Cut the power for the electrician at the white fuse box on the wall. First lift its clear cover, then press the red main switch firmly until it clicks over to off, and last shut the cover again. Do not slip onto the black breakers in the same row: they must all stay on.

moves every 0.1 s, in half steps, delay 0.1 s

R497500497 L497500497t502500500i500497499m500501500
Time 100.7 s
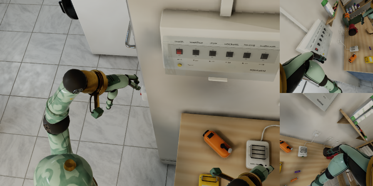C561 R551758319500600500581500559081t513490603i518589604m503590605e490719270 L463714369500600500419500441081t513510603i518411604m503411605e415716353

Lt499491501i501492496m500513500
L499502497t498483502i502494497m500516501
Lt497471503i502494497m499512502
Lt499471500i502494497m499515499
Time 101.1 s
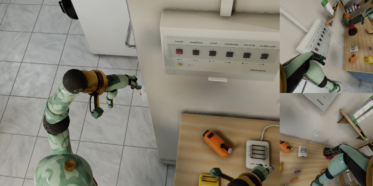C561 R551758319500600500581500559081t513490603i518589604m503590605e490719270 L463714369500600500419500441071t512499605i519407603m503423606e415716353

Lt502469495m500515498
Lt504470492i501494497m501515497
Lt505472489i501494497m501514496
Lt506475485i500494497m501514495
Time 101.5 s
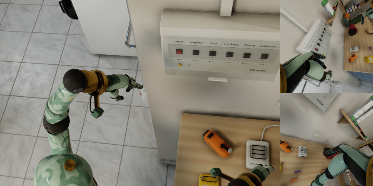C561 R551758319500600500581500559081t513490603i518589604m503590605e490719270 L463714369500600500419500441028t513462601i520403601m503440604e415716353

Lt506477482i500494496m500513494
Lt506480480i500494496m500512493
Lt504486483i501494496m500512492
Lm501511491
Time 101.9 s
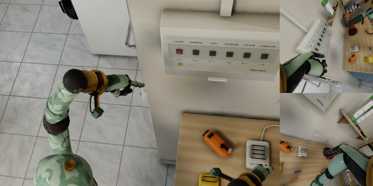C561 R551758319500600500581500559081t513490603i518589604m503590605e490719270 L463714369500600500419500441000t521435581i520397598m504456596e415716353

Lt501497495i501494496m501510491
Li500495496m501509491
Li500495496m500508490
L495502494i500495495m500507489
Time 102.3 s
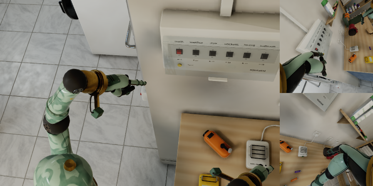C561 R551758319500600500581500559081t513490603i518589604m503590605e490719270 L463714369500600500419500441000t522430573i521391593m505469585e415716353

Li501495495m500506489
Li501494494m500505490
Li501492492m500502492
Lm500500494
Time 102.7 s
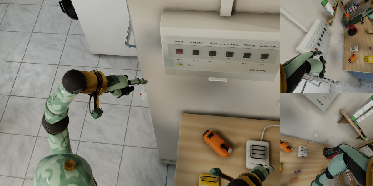C561 R551758319500600500581500559081t513490603i518589604m503590605e490719270 L463714369500600500419500441000t522430573i522384587m505476572e414716353

L502504494503500499500m500499495
L510520488508498494500i500499498m500499495
L521540479516494490500m500499496
L533558475523492486500m500498496
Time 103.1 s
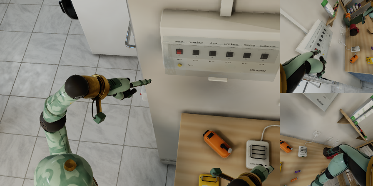C561 R551758319500600500581500559081t513490603i518589604m503590605e490719270 L465717368502600504420505440000t522430573i522380582m505475565e412717355

L540570473528494484500m500498496e480520531
L546574474529494482500m500498496e501522536
L548570479529492482500m500497497e518518529
L550568486529492482500i500500501m500497497
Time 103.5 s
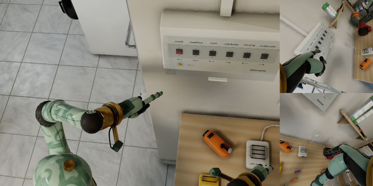C561 R551758319500600500581500559081t513490603i518589604m503590605e490719270 L474732364514596526426527438000t522430573i522379581m505473560e407721362

L549566490529492482500m500497497
L547564496529492482500m500497497
L546560502529492482500m500497497
R497500497 L544558507529494482500i500499499m500497497
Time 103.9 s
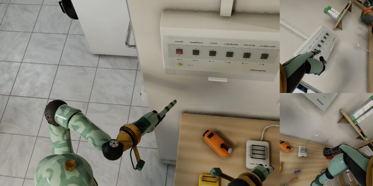C561 R551758319500600500581500559081t513490603i518589604m503590605e490719270 L486746364524585548435550443000t522430573i522379581m505469556e413721362

L544556514529494482500
L545552518529492482500
L543550524531492482500
L541546529531492482500
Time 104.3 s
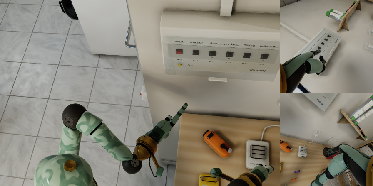C561 R551758319500600500581500559081t513490603i518589604m503590605e490719270 L497757368531568566447570453000t522430573i523378580m505466554e426722359

L540544533529492480500
L541540538529492480500
L543538545531492482500
L545536550531492482500
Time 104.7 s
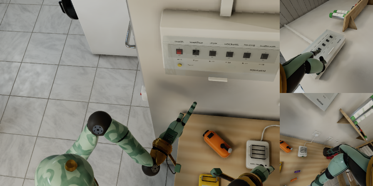C561 R552758318500600500581500559081t513490603i518589604m503590605e489719270 L507766376534547582460586468000t522430573i523378580m505466554e443729356

L546532554531492482500
L546528560529492482500
L544524562529492482500
L535518555524494484500
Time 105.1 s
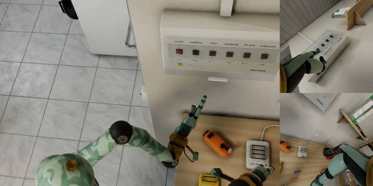C561 R552758318500600500581500559081t513490603i518589604m503590605e489719270 L518772389533522592474596486000t522430573i523378580m505466554e456744354

L522512543518496489500
L507506523510498495500e508546507
hold
hold
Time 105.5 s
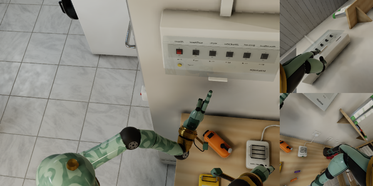C561 R552758319500600500581500559081t513490603i518589604m503590605e489718270 L524774396532509594481598497000t522430573i523378580m505466554e461757354

L493496502
L496498507
L499496523
L503494539500498500500
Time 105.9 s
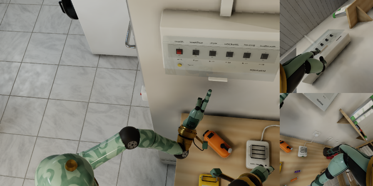C561 R551758318500600500581500559081t513490603i518589604m503590605e489718270 L523774397532509594481598497000t522430573i523378580m505466554e460758355

L502488547
L500482546
L500476535
L497472522
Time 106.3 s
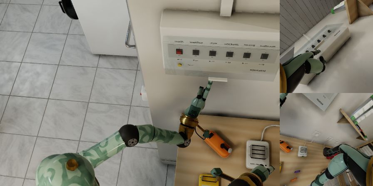C561 R552758319500600500581500559081t513490603i518589604m503590605e489719270 L525771407531509595481598497000t522430573i523378580m505466554e459759357

L494472506
L492476493
L491478476
L490480459i500499499
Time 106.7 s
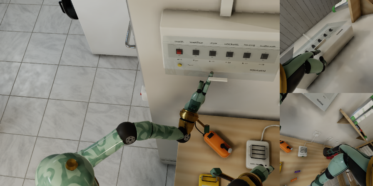C561 R551758319500600500581500559081t513490603i518589604m503590605e489718270 L525766408531510595480598496000t522430573i523379582m505466554e458756358

L487472435i500496494
L482464417497502501500
L479454406495508503500i500496494
L479444406492514504500i500496494
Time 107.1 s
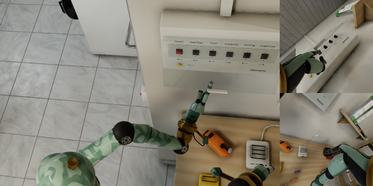C561 R552758319500600500581500559081t513490603i518589604m503590605e489718270 L523760393533511594480598496000t522430573i523378580m505466554e457747354

L480434414492516506500
L483422426492514506500i500496494
L483412438492514506500e454444488
L486404452492516506500i501496494
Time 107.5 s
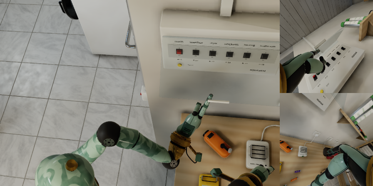C561 R552758318500600500581500559081t513490603i518589604m503590605e489718270 L520744375542519589474596492000t522430573i522376577m505466554e449731348

L487398467492516506500i502497495
L488398479494516506500
L491414489494514505500i502500499
L490442497495508503500i500502502
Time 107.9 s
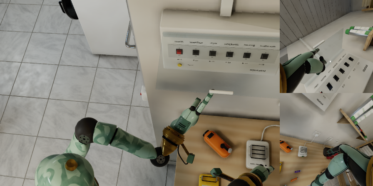C561 R551758318500600500581500559081t513490603i518589604m503590605e489718270 L518723369551527582468594489000t522430573i524374574m505466554e436720347

L483484507497496503500i499505506
L476520518494484505500i496510511
L466536527491474508500i497507509
L460538534489470509500i499501503
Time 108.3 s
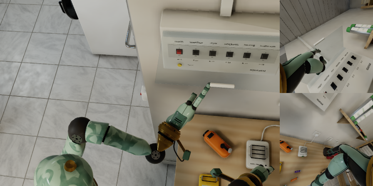C561 R552758318500600500581500559081t513490603i518589604m503590605e490719270 L514722371545532583465592483000t522430573i522381583m505466554e432718347

L455536538489468509500i501497498
L454532540487468507500i501497497
L457526543486468506500
L460522548486466506500i500499498
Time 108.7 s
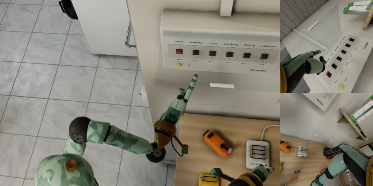C561 R552758318500600500581500559081t513490603i518589604m503590605e489719270 L505729380523542588466588467000t522430573i522380582m505466554e433718347

L461520551486466506500
L463514551486468506500i500498497e514516521
L469508547489474503500i500497496
L476504537491482501500
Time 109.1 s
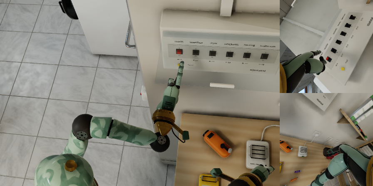C561 R552758318500600500581500559081t513490603i518589604m503590605e490719270 L497733391499552586472582450000t522430573i522380583m505466554e434720350

L484500518496490501500
hold
hold
L497500497
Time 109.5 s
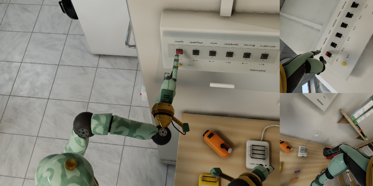C561 R551758319500600500581500559081t513490603i518589604m503590605e489718270 L495734395494554584475580446000t522430573i522379581m505466554e435721351

L497500501
L502502515
L502504528
L501508532
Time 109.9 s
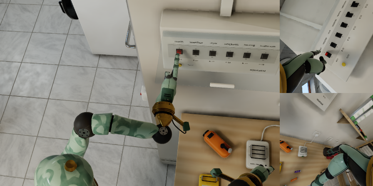C561 R552758318500600500581500559081t513490603i518589604m503590605e489719270 L495734396494554584475581446000t522430573i522379581m505466554e435722352

L500512527
L499516516
L496520505
L496522499
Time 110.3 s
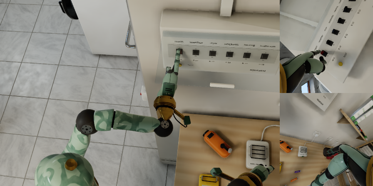C561 R551758319500600500581500559081t513490603i518589604m503590605e489719270 L496737402494554584475581446000t522430573i522379581m505466554e436723354

L496522499i501497496
L498520499i502496494
L496514499i501497495
L495496496i500501501
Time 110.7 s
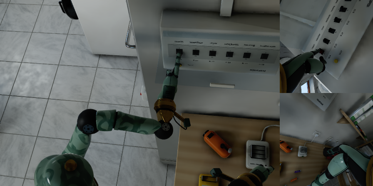C561 R551758318500600500581500559081t513490603i518589604m503590605e489719270 L496741402494554584475581446000t522430573i523375576m505466554e436724355

L493480487i500501502
L491478462
L489482446i500499499
L491490462i500501501
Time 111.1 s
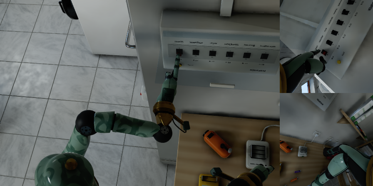C561 R551758319500600500581500559081t513490603i518589604m503590605e489718270 L495738397494554584475581446000t522430573i523377579m505466554e436723353

hold
Li500502502
hold
hold
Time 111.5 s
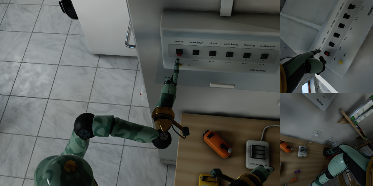C561 R552758318500600500581500559081t513490603i518589604m503590605e490719270 L495737393494554584475581446000t522430573i523379581m505466554e435722351

L496500499
L494498498
L494498500
hold
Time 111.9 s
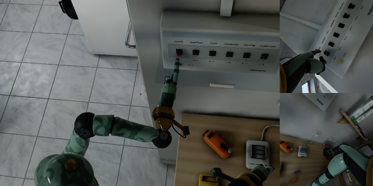C561 R552758319500600500581500559081t513490603i518589604m503590605e489719270 L495737394494554584475581446000t522430573i523379581m505466554e435721351

hold
L495500496t499502503i499503503m500501502
L491498482504504499500t493533527i496536523m499493534
L487492462509510499500t490564531i495538523m499454551
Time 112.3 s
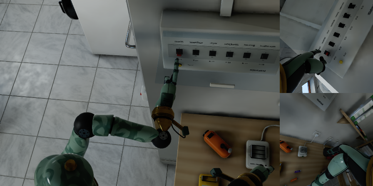C561 R552758319500600500581500559081t513490603i518589604m503590605e489719270 L494737393494554584475581447000t522431575i522381583m505467556e435721351

L490480438514518496500t492572524i496523515m498449544
L498468420519522493500i498508505m497451519
L507460416519524493500t499530498m501477502
L516454421519526493500i500500501m501489499
